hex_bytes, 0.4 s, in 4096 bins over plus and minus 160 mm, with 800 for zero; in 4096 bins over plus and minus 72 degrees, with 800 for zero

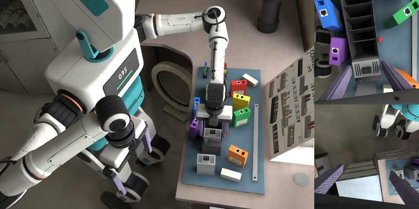R -146 725 352, 0 100 0, 48 0 88, 128. L 111 1028 638, 0 100 0, 98 0 -18, 82. Base. Camera 1138, -9 78 62, 99 11 0

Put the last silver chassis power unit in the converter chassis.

80080080080080080000077F7E96C380080080056A800800800
